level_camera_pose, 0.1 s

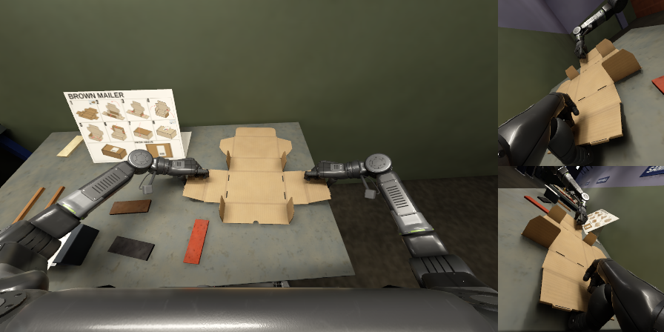R 262 587 347, -28 96 8, -92 -29 27, 26, tips 17 18 106, 16 76 107, 6 43 74, -10 40 66, -22 39 60. L -203 587 359, 29 95 7, -93 30 -23, 26, tips 17 -19 106, 16 -75 108, 6 -44 74, -10 -40 66, -22 -39 60. Base. Head 0 52. Camera 617, 0 80 59, 100 0 0
R565647337472596508408471527026t500500500i500500500m500500500r500500500l500500500 L449647340529595507407530477026t500500500i500500500m500500500r500500500l500500500 B500500500 E500500

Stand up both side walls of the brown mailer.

R562640337475597507407474527026i499500500 L453640339526596506406526477025t499500500i500499500l501500500 E499500
